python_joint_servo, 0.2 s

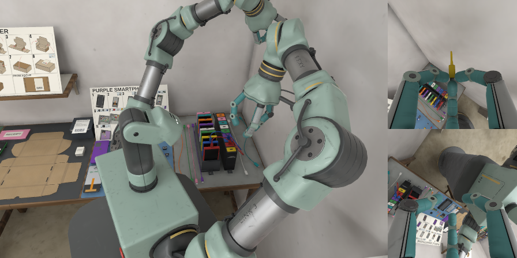R joints 146 9 -104 77 -69 131 27, 321 2 564, -26 2 -97, -96 10 26, 43, tips 0 -30 147, 26 15 146, -26 15 147. L joints 142 29 -94 73 -134 118 -48, 576 242 698, 74 18 -65, 52 -76 38, 8, tips 0 14 133, 12 -8 133, -7 -4 129. Torso joints 422. Base. Camera -50 -385 1002, 36 66 -66, 89 -46 2
right.servo_j([2.546, 0.153, -1.815, 1.349, -1.209, 2.292, 0.475])
right.gripper.move(0.043)
right.move_thumb(0.000, -0.030, 0.147)
right.move_index(0.026, 0.015, 0.146)
right.move_middle(-0.026, 0.015, 0.147)
left.servo_j([2.483, 0.504, -1.640, 1.265, -2.342, 2.064, -0.831])
left.gripper.move(0.008)
left.move_thumb(0.000, 0.014, 0.133)
left.move_index(0.012, -0.008, 0.133)
left.move_middle(-0.007, -0.004, 0.129)
torso.move(0.422)
base.move(0.000, 0.000, 0.000)

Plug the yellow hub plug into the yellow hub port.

right.gripper.move(0.044)
right.move_middle(-0.026, 0.015, 0.146)
left.servo_j([2.482, 0.508, -1.633, 1.267, -2.339, 2.056, -0.832])
left.gripper.move(0.000)
left.move_thumb(0.000, 0.009, 0.131)
left.move_index(0.009, -0.002, 0.130)
left.move_middle(-0.008, -0.005, 0.130)
